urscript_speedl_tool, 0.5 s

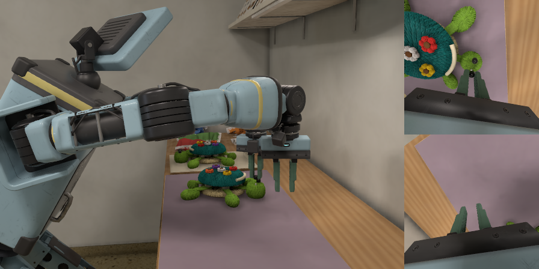R 189 302 856, 0 100 -1, -99 0 14, 23. L 155 348 1104, -1 100 -1, 92 0 -39, 13. Base. Camera 440, -1 19 98, 100 3 0

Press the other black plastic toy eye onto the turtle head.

speedl(in_tool([0.000, 0.000, 0.000, 0.00, 0.00, 0.00]), a=5) # right
rq_move(202) # right
speedl(in_tool([0.002, 0.001, 0.046, 0.00, 0.00, 0.00]), a=5) # left
rq_move(255) # left
set_base([0.000, 0.000, 0.000])
